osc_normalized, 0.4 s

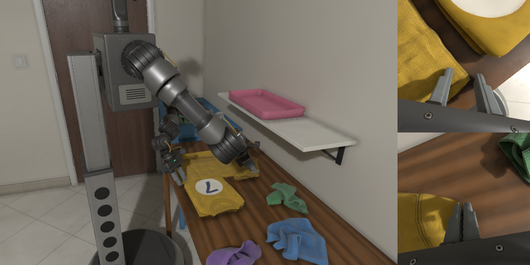R 571 -257 54, 58 -14 -80, -28 -96 -4, 2. L 239 -132 17, 33 -39 -86, -83 -55 -7, 34. Base. Camera -160 -1109 699, 41 83 -38, 90 -44 1

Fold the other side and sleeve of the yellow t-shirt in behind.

[0.000, 0.000, 0.000, 0.000, 0.000, 0.000, 0.95, 0.024, 0.011, 0.000, 0.001, 0.004, -0.001, 0.44, 0.000, 0.000, 0.000]
